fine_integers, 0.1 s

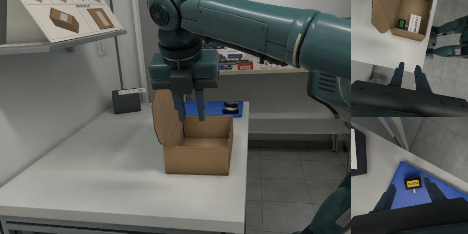R 625 -376 68, 15 -16 -98, -76 -65 -1, 68. L 415 328 201, 0 -38 -92, -100 -2 0, 26. Base. Camera 298 901 387, 24 -92 -31, -97 -23 -8
62504,-37577,6770,27652,-12721,3069,6807,41454,32792,20127,20220,-19869,3987,2600,0,0,0

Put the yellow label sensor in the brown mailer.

62314,-37504,6012,27589,-12838,3060,6807,41465,32760,20118,20221,-19870,3987,2600,14,-1,0
